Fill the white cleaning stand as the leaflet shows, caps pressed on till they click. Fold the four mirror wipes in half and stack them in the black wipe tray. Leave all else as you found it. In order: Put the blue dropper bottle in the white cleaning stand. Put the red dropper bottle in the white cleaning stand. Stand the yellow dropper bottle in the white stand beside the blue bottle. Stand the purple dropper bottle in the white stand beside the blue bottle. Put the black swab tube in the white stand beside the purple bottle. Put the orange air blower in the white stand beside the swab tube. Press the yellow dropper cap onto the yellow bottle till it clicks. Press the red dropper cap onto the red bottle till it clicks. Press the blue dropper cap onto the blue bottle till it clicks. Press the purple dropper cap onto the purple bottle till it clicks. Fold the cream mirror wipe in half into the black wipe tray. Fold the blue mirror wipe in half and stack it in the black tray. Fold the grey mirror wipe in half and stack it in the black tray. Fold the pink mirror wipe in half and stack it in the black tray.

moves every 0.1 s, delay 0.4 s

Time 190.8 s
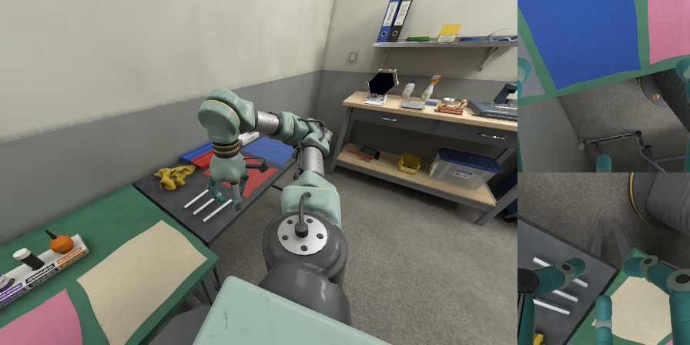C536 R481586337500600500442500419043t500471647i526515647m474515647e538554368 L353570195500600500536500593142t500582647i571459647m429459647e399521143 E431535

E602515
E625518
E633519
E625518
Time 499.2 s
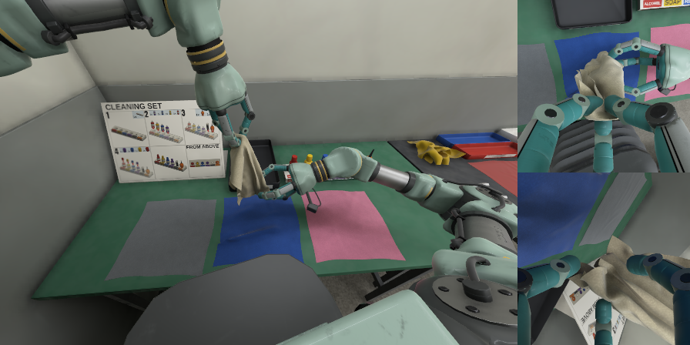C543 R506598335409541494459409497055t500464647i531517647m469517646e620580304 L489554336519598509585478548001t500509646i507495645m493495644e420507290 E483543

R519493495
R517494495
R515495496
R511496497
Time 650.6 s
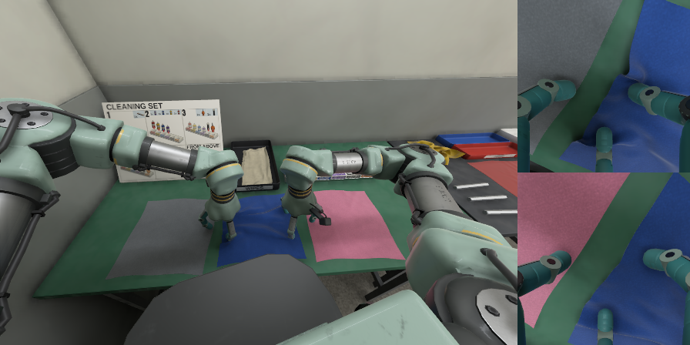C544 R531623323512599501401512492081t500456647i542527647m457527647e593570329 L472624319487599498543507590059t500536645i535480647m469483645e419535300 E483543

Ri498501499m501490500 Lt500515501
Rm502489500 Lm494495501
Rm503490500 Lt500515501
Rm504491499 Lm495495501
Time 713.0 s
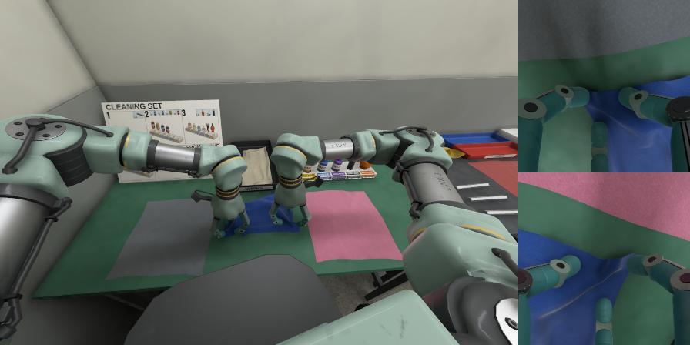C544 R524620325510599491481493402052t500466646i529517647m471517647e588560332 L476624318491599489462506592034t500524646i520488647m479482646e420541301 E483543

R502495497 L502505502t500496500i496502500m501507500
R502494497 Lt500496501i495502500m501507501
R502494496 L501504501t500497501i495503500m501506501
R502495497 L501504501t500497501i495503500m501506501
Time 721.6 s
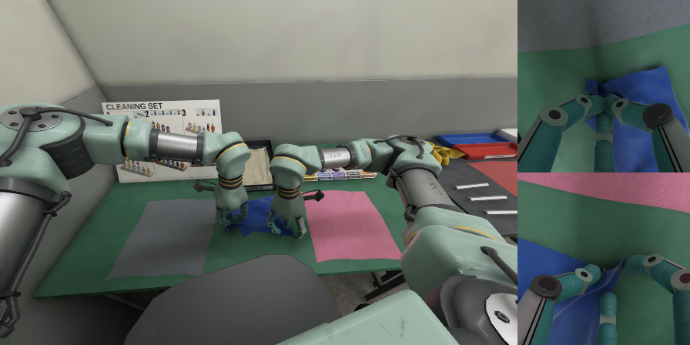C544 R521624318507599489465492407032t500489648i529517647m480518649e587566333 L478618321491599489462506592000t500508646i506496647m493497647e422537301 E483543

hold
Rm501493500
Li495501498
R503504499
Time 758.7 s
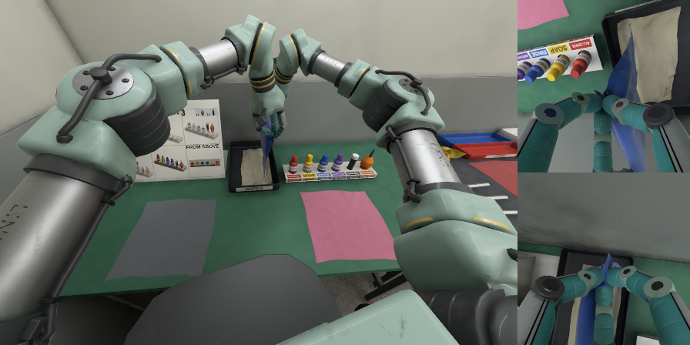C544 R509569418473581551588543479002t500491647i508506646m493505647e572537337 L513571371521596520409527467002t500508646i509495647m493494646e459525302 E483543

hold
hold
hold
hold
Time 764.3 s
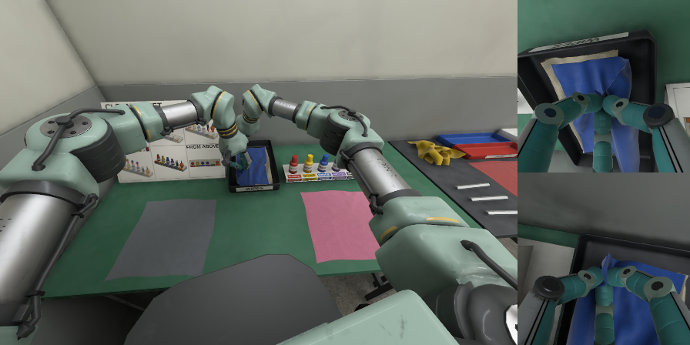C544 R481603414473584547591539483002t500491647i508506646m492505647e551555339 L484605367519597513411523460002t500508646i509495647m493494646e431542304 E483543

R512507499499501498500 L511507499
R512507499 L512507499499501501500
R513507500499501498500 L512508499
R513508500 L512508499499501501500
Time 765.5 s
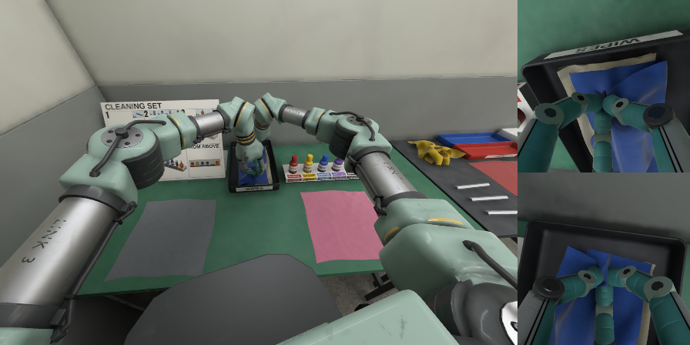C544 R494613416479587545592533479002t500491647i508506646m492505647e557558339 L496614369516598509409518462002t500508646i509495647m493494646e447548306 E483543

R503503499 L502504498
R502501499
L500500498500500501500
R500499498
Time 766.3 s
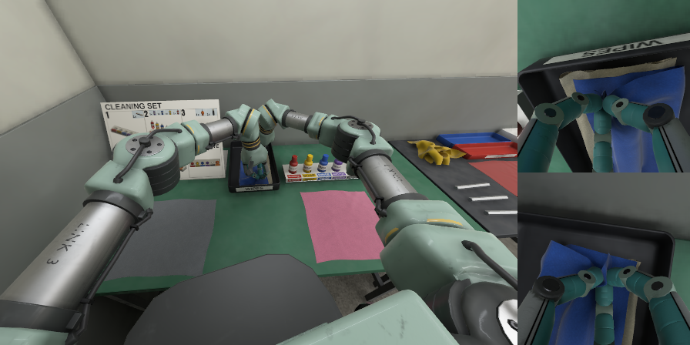C544 R498618416482588545593530479002t500491647i508506646m493505647e559560339 L499619369515599507410517461002t500508646i509495647m493494646e452552306 E483543

hold
hold
hold
Rt500495500i504501500m496502500 Lt500506501i503498500m495499501
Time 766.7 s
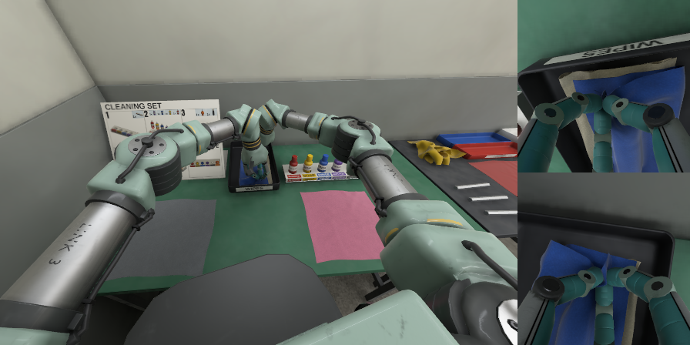C544 R500617417482588545593530478002t500491647i508506646m493505647e560559340 L501618370515599507409516461002t500508646i509495647m493494646e453551307 E483543

Rt500485499i513505500m487507499 Lt500517501i512493500m486494501
Rt500479499i518509500m481510499 Lt500523500i517490500m481491500
Rt500487500i512507501m487507501 Lt500513499i512494500m488493500
Rt500496501i505503501m495503501 Lt500503499i505497500m495497500
Lt500498500
Li499500500m501500500
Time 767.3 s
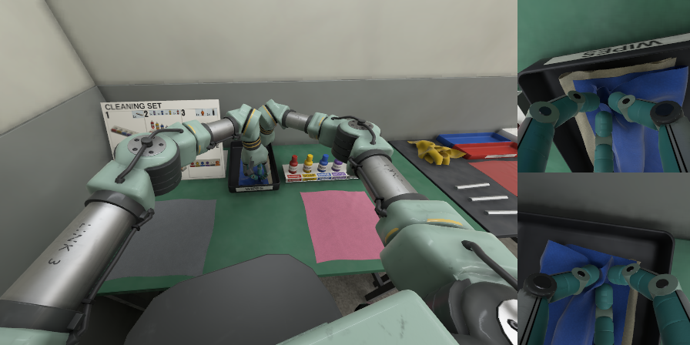C544 R500617418482588545593530478025t500478646i517510646m483510646e560559340 L501618370515599507409516461026t500523647i517490646m482490647e453551307 E483543

Rt500501500
hold
hold
hold
hold
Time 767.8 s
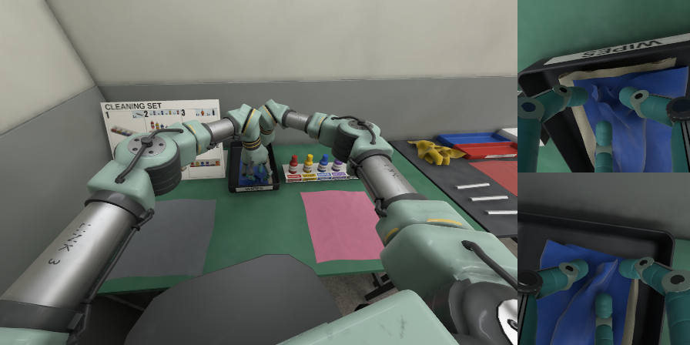C544 R500617418482588545593530478036t500474647i522513647m478513647e560559340 L501618370515599507409516461036t500526646i522487646m478487646e453551307 E483543

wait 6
R500496498 L500496498
R501493498 L500494498
R501489498 L501490498
R501487498 L501488497
R500484498 L500485497
R500483498 L499484497
R500483497 L499482497
R500483496 L499483496
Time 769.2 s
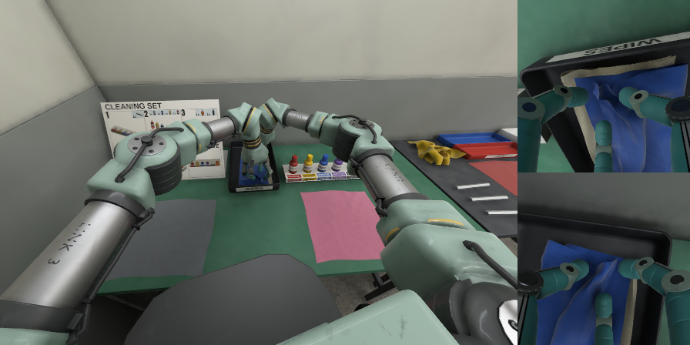C544 R499616416482588545593530479036t500474647i522513647m478513647e559559339 L500617369515599507409516461036t500526646i522487646m478487646e452550306 E483543

R500482496 L499483495
R500482496 L499483495
R499484496 L499484495
R499486496 L499486496
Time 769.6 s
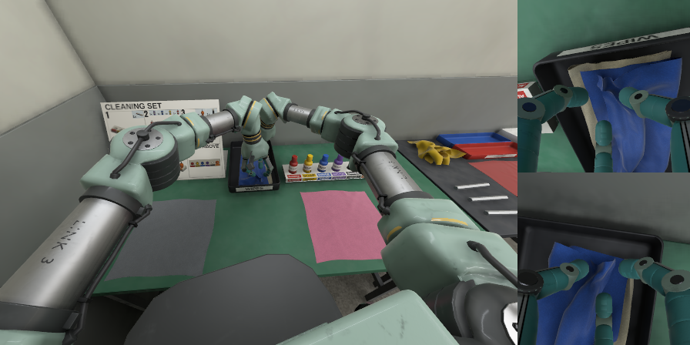C544 R501610417482588545593530478036t500474647i522513647m478513647e561555340 L501610370515599507409516461036t500526646i522487646m478487646e453546307 E483543

R499489496 L499489496
R500492497 L499492496
hold
R500497498
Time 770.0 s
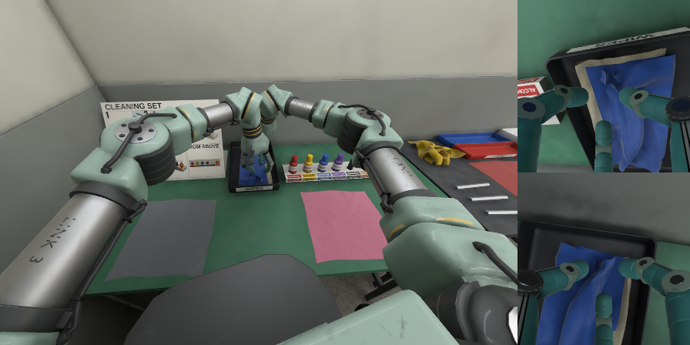C544 R501604416482587545593530478036t500474647i522513647m478513647e562551340 L502605369515599507409516461036t500526646i522487646m478487646e452542307 E483543

hold
hold
hold
R499499498500500499500t500506500i495497500m504497500 L499500499t500496500i496502500m504502500
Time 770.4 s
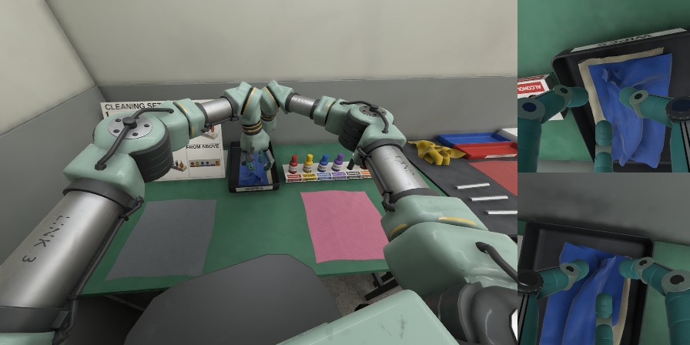C544 R501602416482588545593530478036t500474647i522513647m478513647e562550340 L502603369515599507409516461036t500526646i522487646m478487646e452541307 E483543

R498502498 L499502500
R497505497500500498500t500506500i495497500m504497500 L500505501500500502500t500495500i496502500m504502500
R497507496500500497500t500506500i495497500m505498500 L500507502t500496500i496503500m504503500
R497509496500500497500t500506500i495497500m505498500 L500508503500500503500t500496500i496503500m504503500
R497509496500501497500t500506500i494497500m505498500 L499508502500501503500t500496500i496503500m504503500
R498507497t500506500i494497500m505497500 L499505501t500496500i496502500m504502500
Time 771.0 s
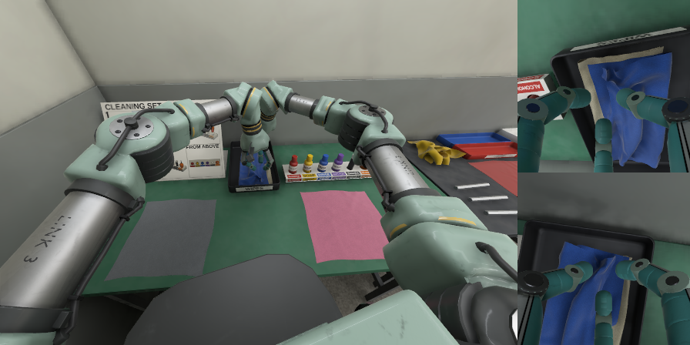C544 R501603416483588545593529478025t500480647i518510647m481511647e562551340 L501604370514599507409516461028t500522646i519489646m481489646e453542307 E483543

Rt500506500i494497500m505497500 Lt500496500i496502500m504502500
Rt500506499i494497499m505497499 Lt500496500i496502500m504502500
Rt500506499i494496499m505497499 Lt500496500i496503500m504502500
Ri495497500m504497500 Lt500496500i496503500m505502500
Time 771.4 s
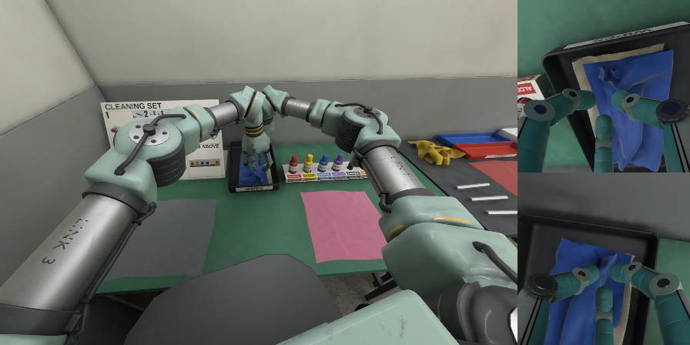C544 R500606415486588545594526477012t500488647i512507647m487508647e560552340 L502607371511599506408513462017t500517646i514492646m485492647e458544307 E483543

Rt500503500i496497499m504498500 Lt500495500i496503500m505503500
Rm504497500 Lt500495500i495502500m505503500
Rt500504498i494496497m503498498 Lt500495500i495502500m505503500
R500499498t500506497i492495496m505497497 L499500497i497501499m502502499
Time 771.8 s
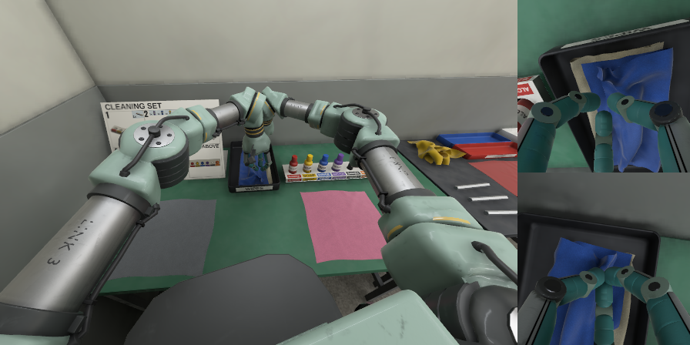C544 R500607415487588545594526477001t500493647i507504648m492505647e560552340 L501607372511599506408512462007t500512646i510495647m490494647e459544307 E483543

R500501498 L499501497t500496498i494504497m506504497
R500503498m505497497 L499504497t500495497i493504496m507504496
R499505499 L499505497
R499506499 L499507497
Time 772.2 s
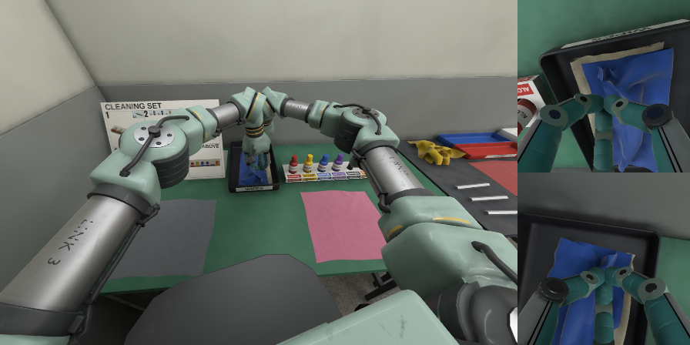C544 R500607415487588545594526477000t500493647i506504648m493504647e560552340 L502607372511599506408512462000t500508647i507496648m493496648e459545307 E483543

R499507498 L498508497
R500508498t500505497i493496496 L498508497
R500508498 L499508497
R500507498i494496496 L499507497
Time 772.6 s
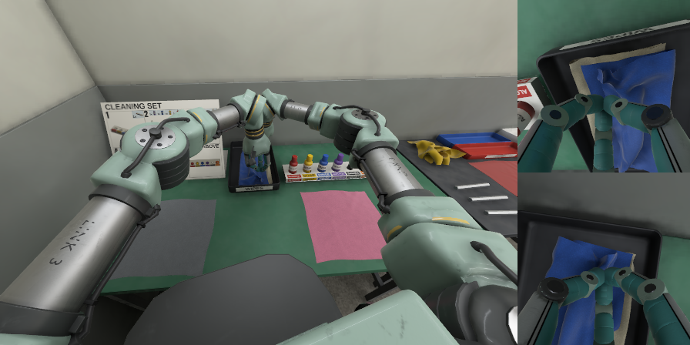C544 R500609415487588545594526477000t500494647i506504648m493504647e559553340 L502609372511599506408512462000t500507647i506496647m494496647e459546307 E483543

R499506498 L499506497
R499504498m505497497 L499504498
R499502498t500504497i494497496 L499502498
R500500499 L499501497
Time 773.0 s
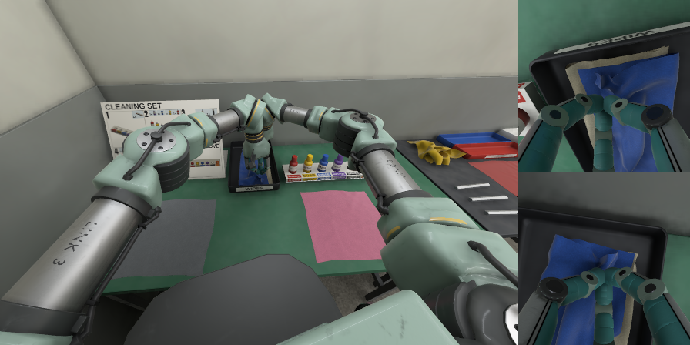C544 R498613414486588545594526478000t500493647i506504648m493504647e558556339 L500614370511599506409512461000t500507647i506496647m494496647e457549305 E483543

Rt500504498
Ri494497497
hold
L499498498
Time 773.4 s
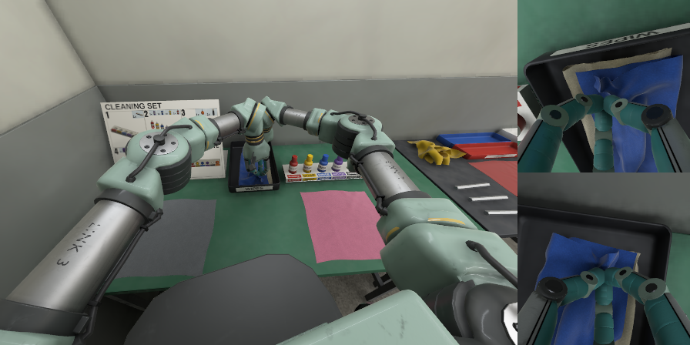C544 R498615414486588545594526478000t500493646i506504647m493504647e558557339 L500615370511599506409512462000t500507647i506496647m494496647e457550305 E483543

hold
hold
R499500498 L499500497
R499501498 L499501498501500499500
R498503498500499500500t500504498 L499504499
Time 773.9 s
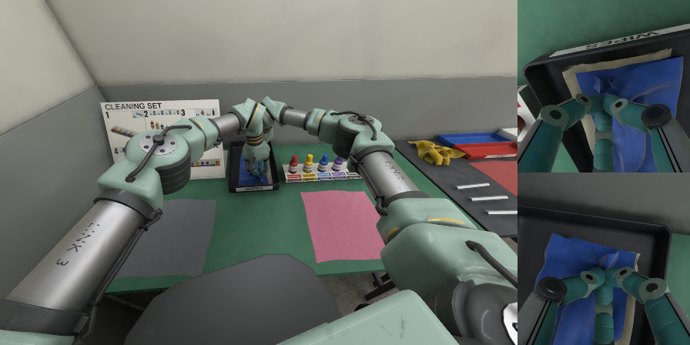C544 R500614415487588545594526477000t500493647i506504647m493504647e559556340 L501614372511599506408512462000t500507647i506496647m494496647e459549307 E483543

R498504498500499501500 L499505500502500499500t500496498i494503497
R498506498 L500507500502500499500
R499507498500499501500 L500508500502500498500m506504497
R498508499500499501500t500508495i488494493m510494494 L500508501502500498500
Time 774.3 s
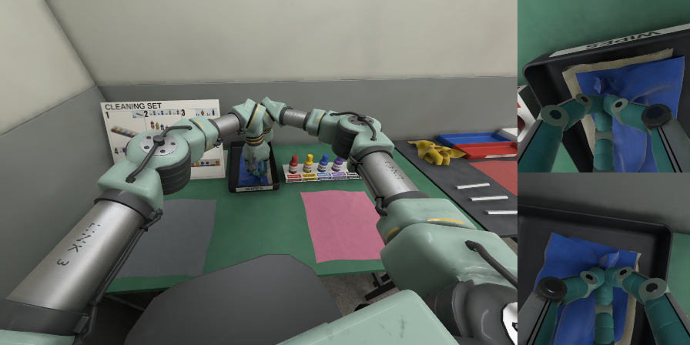C544 R500615415487588545594526478000t500493647i506504647m493504647e559557340 L501615372511599507408513462000t500507647i506496647m494496647e458549307 E483543

R498507499500499501500t500518489i477487483m521487485 L499508501502500498500t500491496i489507493m512507493
R498506498499499502500t500526482i468481470m531482473 L499507501t500482490i477513483m523513483
R498505498t500526482i468481470m531482472 L499506500502500499500t500474482i468518471m532519470
R499504498i468481470m530483473 L500504499t500474482i468518471m532519470
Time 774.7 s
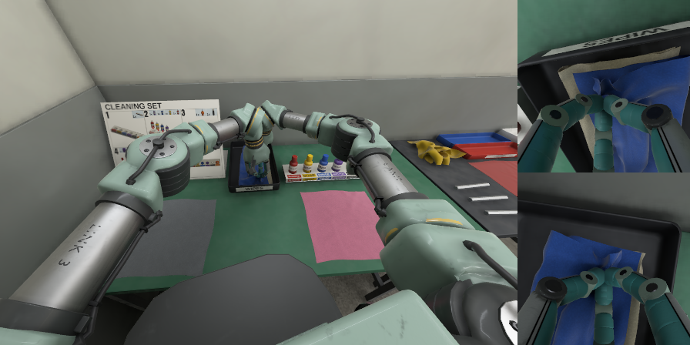C544 R499618415485588544594527479000t500493647i506504647m493504647e559559340 L502618373513599509409516462000t500507647i506496647m494496648e457552307 E483543

R499503498 L500503498501500499500
Rt500526482i468480470
hold
hold
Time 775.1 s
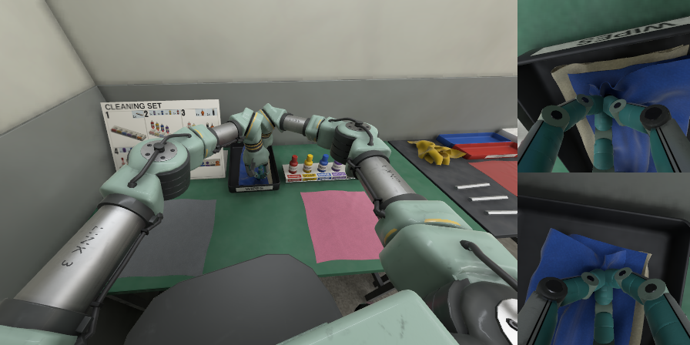C544 R497622414483589543594528480000t500495646i505504647m494503646e558562339 L500622373514598511409517462000t500506646i505497647m495497647e455554306 E483543

L499499498
R500499499 L500500498
R501499499
L501500497
R502499498 L501499497
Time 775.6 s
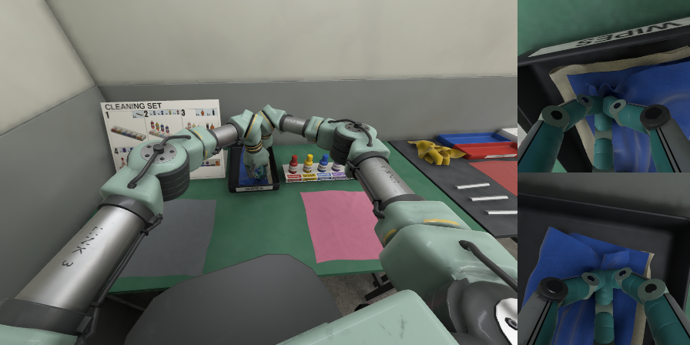C544 R497622414483588543594528480000t500495646i505504647m494504646e558562339 L500623373515598511409518462000t500506646i505497647m495497647e455555306 E483543

R503499498 L502499497
R504499499 L503498497
R504498499 L503499497
R504498499 L503499497
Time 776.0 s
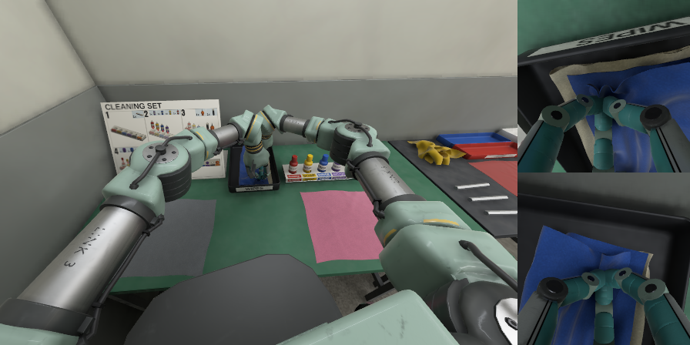C544 R499621415483588543594528479000t500495646i505504647m494504646e559561340 L503622374515598511409518463000t500506646i505497647m495497647e457554307 E483543

R505498499 L503499497
R505498499 L503498497
R505498499 L503498497
R503498499 L503499497
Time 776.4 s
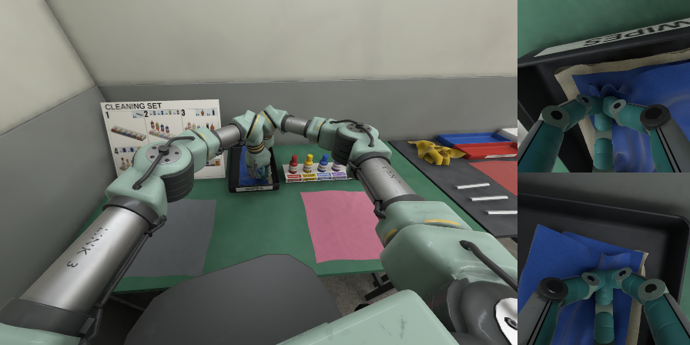C544 R501622415483588543594528479000t500495646i505504647m494504646e561561340 L504622374515598511409518463000t500506646i505497647m495497647e459555307 E483543

R502498499
hold
L499498497
hold
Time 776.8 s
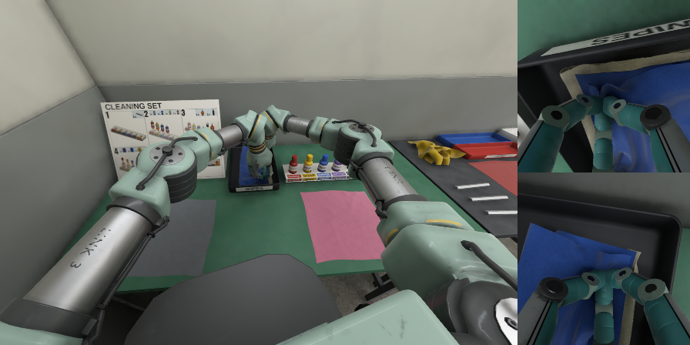C544 R502622415483588543594528479000t500495646i505504647m494504646e562561340 L505622374515598511409518463000t500506646i505497647m495497647e460555307 E483543

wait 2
L500499497
R500498498 L501499496
R501498498 L502499496
R502498499 L502498496
L503498496
L503498496
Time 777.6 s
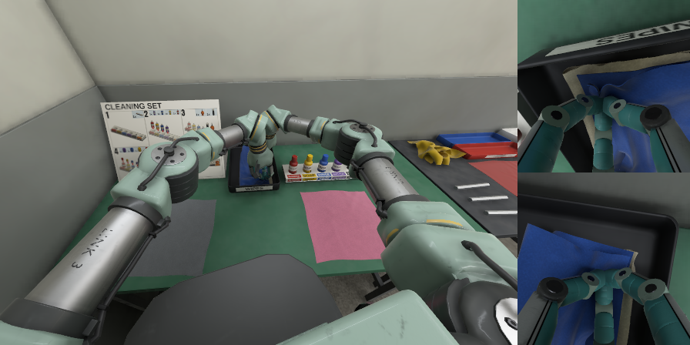C544 R503622416483588543594528479000t500495646i505504647m494504646e562561340 L506622374515598511409518463000t500506646i505497647m495497647e461555307 E483543

R501499499
L501498497
L501499497
R500498498
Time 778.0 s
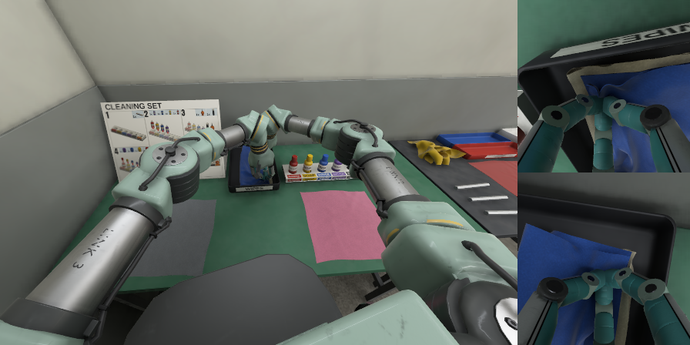C544 R503621416483588543594528479000t500495646i505504647m494504646e562561340 L507622374515598511409518463000t500506646i505497647m495497647e461555307 E483543

hold
hold
hold
R499495498 L499495497
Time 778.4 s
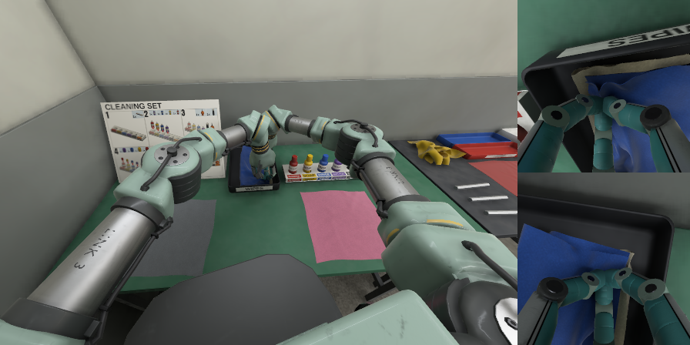C544 R503622416483588543594528479000t500495646i505504647m494504646e563561340 L508622373515598511409518463000t500506646i505497647m495497647e462555307 E483543

R500491498 L499491497
R500486498 L498485496
R500482498 L497481496501501500500
R499479497500502501500 L497478495501503500500
R500478496499504503500 L496478495501506500500
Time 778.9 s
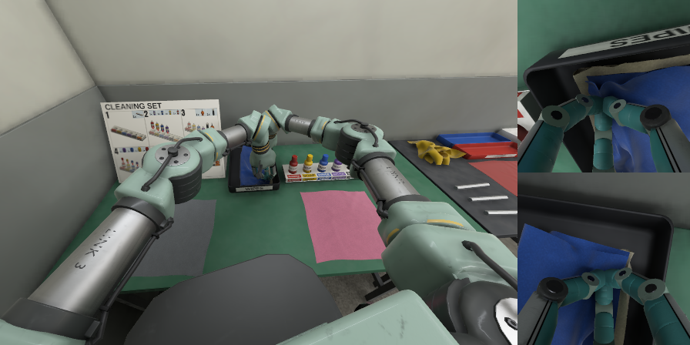C544 R503621416483588543594528479000t500495646i505504647m494504646e563561340 L508621373515598511409518463000t500506646i505497647m495497647e462554307 E483543

R501477495498506504500t500523484i471482474m527484476 L495477494501508501500
R502478495498507505500t500517489i477486482m520488484 L494477493501509501500
R501478494498507505500t500510494i485491490m513493491 L494477492501509501500
R502478494498507505500t500504498i493496496m505498497 L492477491502509501500t500477484i471517474m529517474
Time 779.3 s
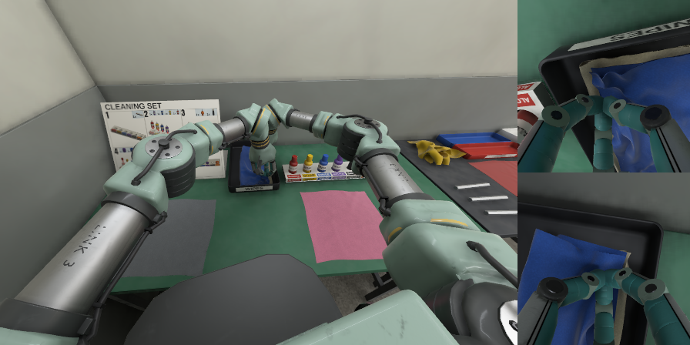C544 R503614415483588544593530477000t500495646i505504647m494504646e564557340 L507615373515598512408518466000t500506646i505497647m495497647e459550307 E483543

R502478493498507504500t500502498i496498497m502499498 L490478490502509501500t500484489i478512482m522513482
R503478493498507504500t500502498 L488478489502509501500t500491494i486508490m515508490
R504478492499507504500 L488479488501509501500t500497498i494503496m506503496
R505479491498507504500 L487479487501509501500t500499499i496501498m503502498
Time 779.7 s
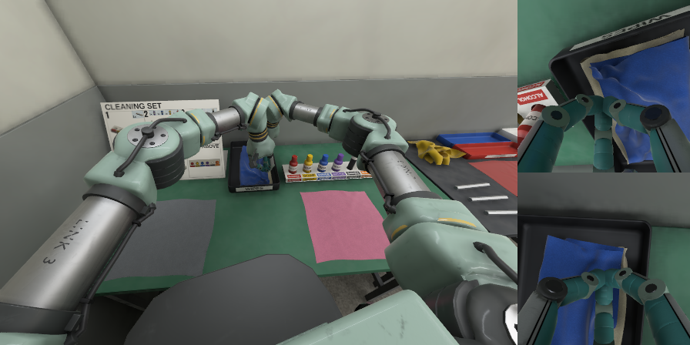C544 R504607414481588543589534469000t500494646i505504647m493504646e566554339 L506607371515598511404517477000t500506646i505497647m495497647e455544307 E483543

R505480490498507505500 L486480486501510501500m503502497
R505480490498507505500 L485481485501509501500t500498498i496502497
R505483490498506504500 L485483486501509501500
R504485491499505503500 L487485487501507501500
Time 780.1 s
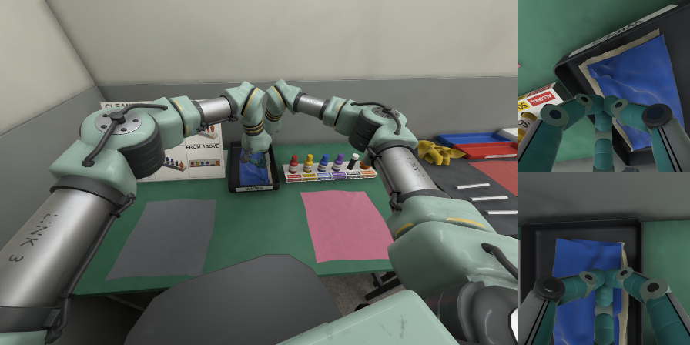C544 R504601411480588542584538461000t500493646i506505647m492505646e568551338 L500601366515598512402516487000t500507646i506496647m494496647e446539305 E483543

R504489493499504502500 L489488489501506500500
R502491495499503502500 L492492492500504500500
L495495495t500497499
Lt500501501i500499501m500500501
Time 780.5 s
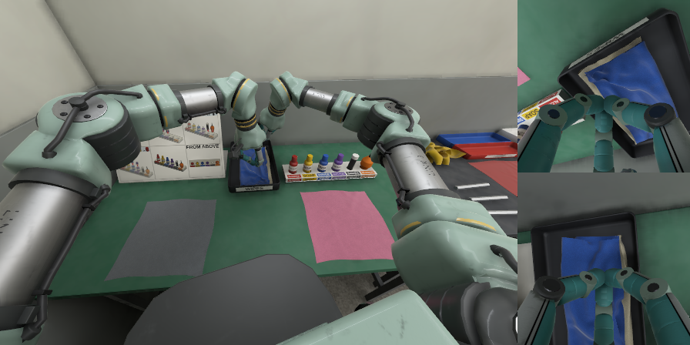C544 R508594409479588542578541453000t500493646i506505647m492505646e574547338 L497594363515598512401515499000t500508646i507496646m493496646e439532305 E483543

Lt500499501i499500501m501500501
Lt500498500
Lt500497498i495502497m505503497
Lt500487491i482510486m518510486
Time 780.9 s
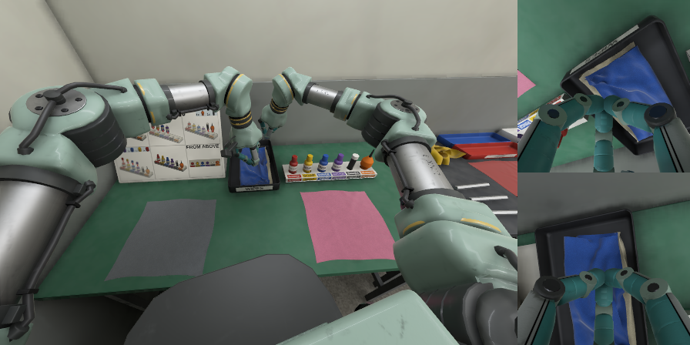C544 R507593407478588542576542451000t500493646i506505647m492505646e573548336 L493593360515598511401515502001t500509646i507496647m493496647e435532302 E483543

Rm504499499 Lt500492495i488506492m512507492
Lt500498499i496501498m504502498
Li497501498
Rm504498498 Lt500499499i497501498m504502498
L499499499t500498499
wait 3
R499496493500499499500t500500499i498499499m502500499 L498497493500499500500t500500499i499500499m501501498
R498493487t500488501i509505501m492506501 L496495486t500511501i509494501m491494500
R497489479499497498500t500478501i521512501m481512501 L492493477499498500500t500521501i520488501m479488501
R495487473498497497500t500476500i524514500m478513500 L490492470498497500500t500524501i523487501m477486501
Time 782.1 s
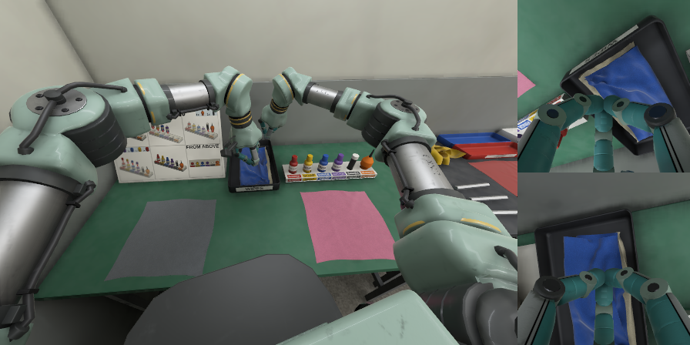C544 R507593407478588542576542451000t500493646i506505647m493505646e573548336 L493593360515598511401515502000t500508646i507496646m494496647e436532302 E483543

R492485467498496496500t500482500i518510500 L488492464497496501500m483490500
R490486464497495496500i509505499 L486493461497495501500i508495500
R490487463497495496500i503501499m497501500e499492499 L485494460497495501500m497499500
R489490463497495495500 L484495460497495500500i500500499m499500500
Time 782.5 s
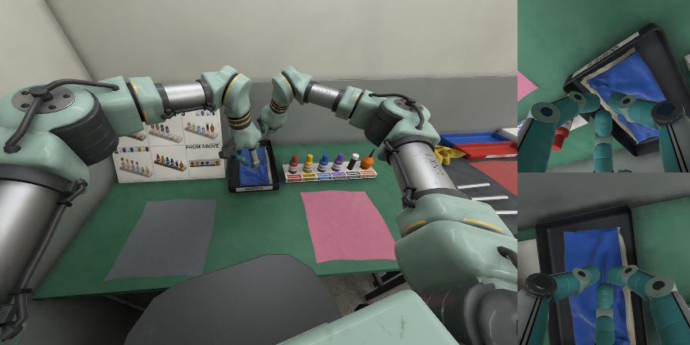C544 R508591404479589541578541452027t500478647i518512648m482512647e577544336 L493591357515598511401515500028t500523647i518489647m482489647e431528302 E483543

R487492463497495495500t500501500i500499500 L484496461497496501500
R485494462497495495500 L483497461497496501500m501501500
R484497461496495495500m500499500 L482499461496496501500
R483498460495495494500i499499500 L481501460496496500500
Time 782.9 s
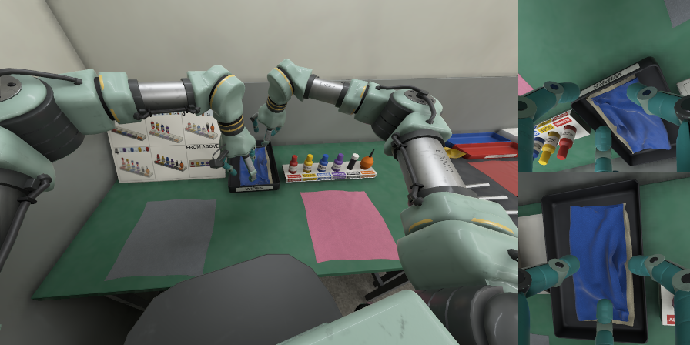C544 R503587390481591537582535456055t500464647i530518647m470518646e576541335 L487590342513599509401514494054t500534647i530482647m470482647e420526297 E483543

R480500459495495494500 L479503460496496501500
R478501459495496494500 L478505460496497501500
R476503459495496494500 L478507461496497501500
R475504461495496493500 L479508463496497501500
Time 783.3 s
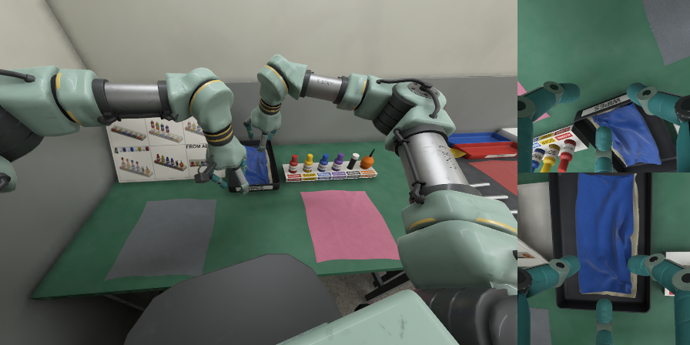C544 R499586377484593533587529460054t500465647i530518647m470517647e573537335 L482589329512599506402513488053t500534647i530482646m470483647e411524293 E483543

R474505464495495493500 L480509465496496501500
R473505468495495494500 L481509467496496501500
R473506474496496494500 L483510470496496501500
R473508479496496494500 L485511472496497500500
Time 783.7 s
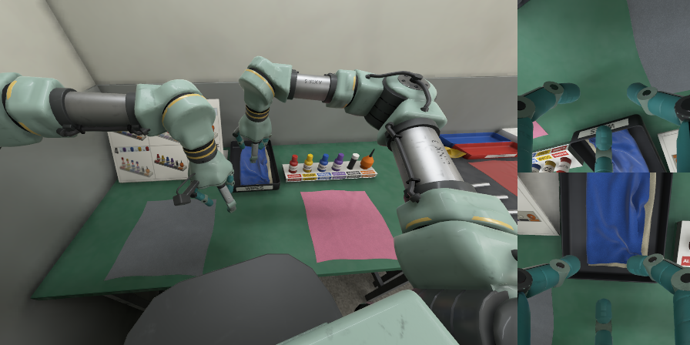C544 R491587363490596526591520463053t500465647i529517647m470517646e565534336 L475591315511599502402511483052t500534647i530482646m470483647e402524288 E483543

R472511482496496495500 L486513475496497500500
R471516483496496495500 L487514476497497500500
R471520485497496495500 L488516478497497501500
R470524486497496495500 L489517479497498501500
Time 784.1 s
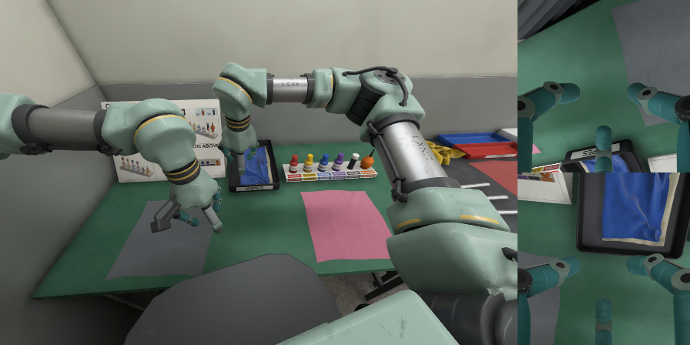C544 R482589352497598521594510468053t500465647i529517647m470517646e553533337 L468595304510599498403510478052t500534647i530482646m470483647e395527284 E483543

R470528487497496495500 L490519480497498500500
R469530489496496495500 L491520482498497500500
R471530491497497496500 L493520485498497500500
R475526494498497497500 L495517489498497500500e494510498
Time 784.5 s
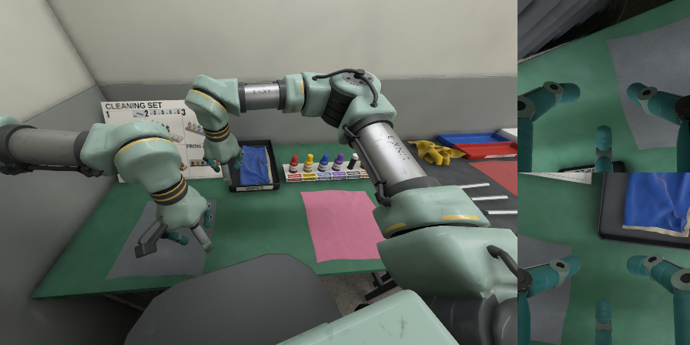C544 R472595346502599516596502472053t500465647i529517647m470517646e539535337 L464601295510599495404509474052t500534647i530482646m470483647e390531282 E483543

R482521496498498498500 L497513492e497507499
R487514498499498498500 L498509494499499501500e498505500
R493507498
R498502499
